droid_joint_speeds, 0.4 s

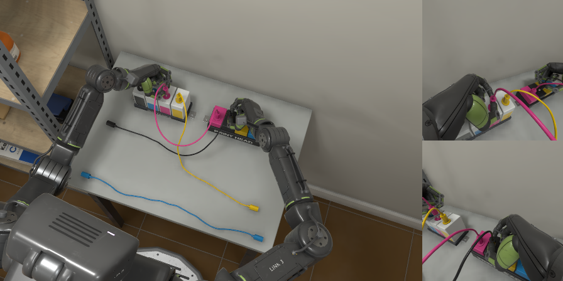R joints 59 38 -72 74 87 -31 27, 609 -107 90, -6 62 -78, 99 13 3, 4, tips 18 33 107, 19 58 108, 7 45 62, -10 43 56, -22 42 51. L joints 37 12 -12 78 48 -69 17, 610 93 125, -6 -63 -78, -99 11 -1, 4, tips 18 -33 106, 20 -58 108, 7 -46 62, -10 -43 56, -22 -42 51. Torso joints 454. Base. Camera 15 -237 1378, 36 11 -93, 33 -95 1

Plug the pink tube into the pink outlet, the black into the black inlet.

[-0.01, -0.01, 0.01, -0.03, 0.02, 0.00, -0.07, 1.00, 0.000, 0.000, 0.000, 0.000, 0.000, 0.000, 0.000, 0.000, 0.000, 0.000, 0.000, 0.000, 0.000, 0.000, 0.000, -0.01, 0.01, 0.00, -0.02, 0.05, 0.03, -0.11, 1.00, 0.000, 0.000, 0.000, 0.000, 0.000, 0.000, 0.000, 0.000, 0.000, 0.000, 0.000, 0.000, 0.000, 0.000, 0.000, 0.000, 0.000, 0.000, 0.000]
